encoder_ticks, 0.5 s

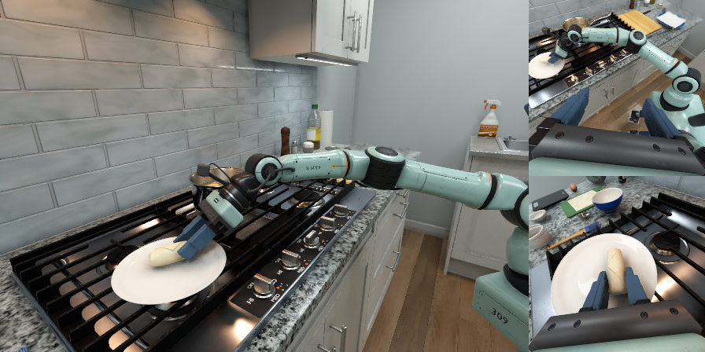R joints 29 62 70 49 109 -40 -8, 701 -229 78, 76 27 -59, 33 -94 -1, 31. L joints -50 -9 -28 89 20 79 105, 288 65 344, 7 -75 -65, -100 -2 -9, 94. Torso joints 310. Camera 612 258 372, -14 -94 -31, -99 16 -2
2377,2752,2848,2607,3293,1593,1956,31,1480,1950,1735,3065,2275,2945,3246,94,310

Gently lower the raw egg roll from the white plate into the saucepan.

2376,2679,2830,2619,3283,1559,2051,30,1479,1949,1735,3066,2274,2945,3246,94,310
